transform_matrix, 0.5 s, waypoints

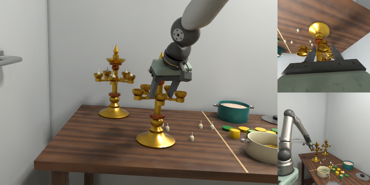R 525 -37 190, 46 -19 -87, 37 93 0, 54. Base. Camera -4 566 376, 71 -67 -23, -68 -73 5
matrix: -0.805 0.369 0.464 0.525 0.319 0.929 -0.186 -0.037 -0.500 -0.002 -0.866 0.190; gripper: 0.054
base: 0.000 0.000 0.000

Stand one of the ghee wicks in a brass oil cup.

matrix: -0.855 0.258 0.450 0.502 0.228 0.966 -0.120 -0.056 -0.466 0.000 -0.885 0.227
